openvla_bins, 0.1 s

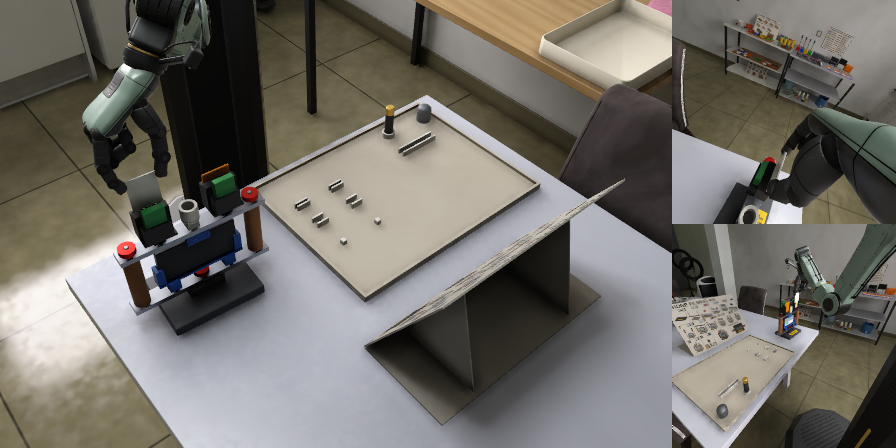R -304 -74 1068, 15 82 56, -84 41 -37, 29, tips 20 23 149, 20 87 150, 8 54 75, -13 51 68. Base. Camera 1778, 1 -70 -71

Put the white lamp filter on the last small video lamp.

128 129 129 128 128 128 31 128 128 128 128 128 128 128 128 128 128 128 128 128 128 128
